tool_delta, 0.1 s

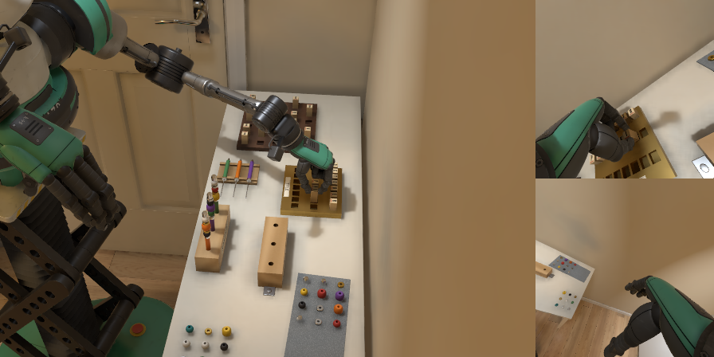R -255 557 591, -1 100 0, 95 1 -31, 96, tips 15 -12 123, 21 106 124, 4 106 125, -13 107 122, -28 104 102. L 104 983 1071, 0 100 0, -100 0 7, 4, tips 15 -33 124, 16 -59 125, 7 -45 63, -10 -43 56, -22 -42 51. Base. Camera 1036, 0 66 75, 100 0 0

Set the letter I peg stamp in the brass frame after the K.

R500500500t500500500 L500500506500500500496t501487496i502512495m500501501r500500500l500500500 B500500500
